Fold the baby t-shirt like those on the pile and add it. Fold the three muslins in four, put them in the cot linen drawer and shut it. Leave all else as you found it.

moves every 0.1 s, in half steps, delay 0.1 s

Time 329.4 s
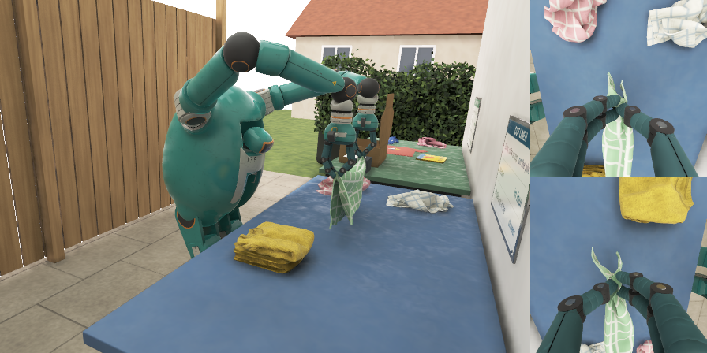C515 R552563504500600500411500545000t500491645i512504645m488503646e484483483 L590560578500600500589500455000t500505646i512495646m488493647e572496650

hold
hold
hold
hold
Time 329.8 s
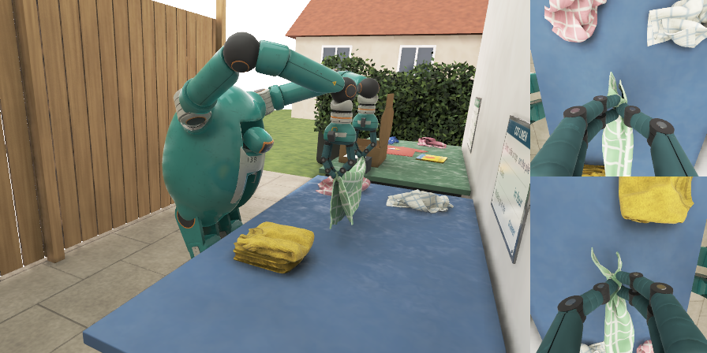C515 R552563504500600500411500545000t500491645i512504645m488503646e484483483 L590560578500600500589500455000t500505646i512495646m488493647e572496650

hold
hold
hold
hold
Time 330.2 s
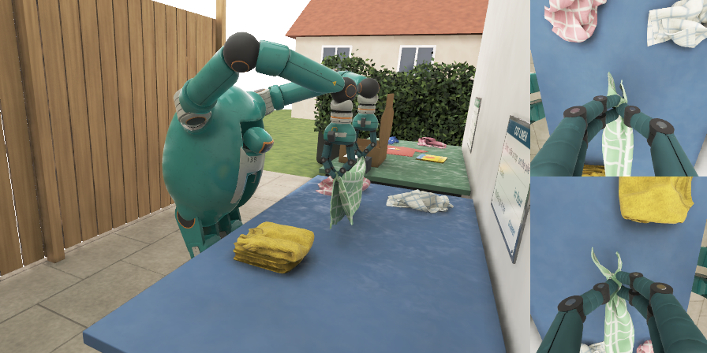C515 R552563504500600500411500545000t500491645i512504645m488503646e484483483 L590560578500600500589500455000t500505646i512495646m488493647e572496650

hold
hold
hold
hold
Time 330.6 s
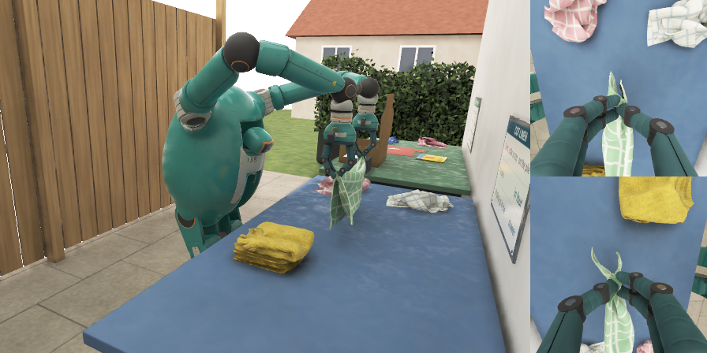C515 R552563504500600500411500545000t500491645i512504645m488503646e484483483 L590560578500600500589500455000t500505646i512495646m488493647e572496650

hold
hold
hold
R514504493e511500508 L517502494
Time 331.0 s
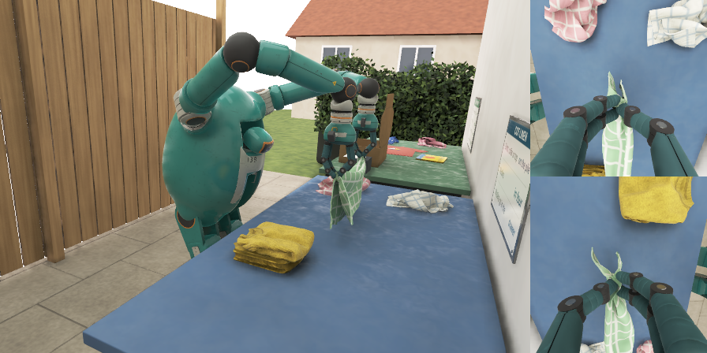C515 R552563504500600500411500545000t500491645i512504645m488503646e484483483 L590560578500600500589500455000t500505646i512495646m488493647e572496650

R531510482 L534506487
R544516473 L549512482
R549520468 L554514479
R542522472 L545516482
